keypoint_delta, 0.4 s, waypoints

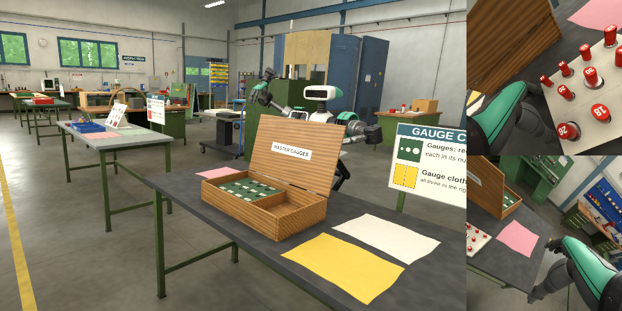R 181 132 1987, 0 100 0, -78 0 -63, 96, tips 15 -12 123, 21 106 124, 4 106 125, -13 107 122, -28 104 102. L 389 554 1577, 0 100 0, 73 1 68, 96, tips 15 12 123, 21 -95 127, 4 -106 125, -13 -107 122, -28 -104 102. Base. Camera 573, 1 25 97, 100 -3 0

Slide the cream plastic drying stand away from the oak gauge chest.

R500500500 L492501510500499500499499500t500499500i500497499m500500500 B500500500
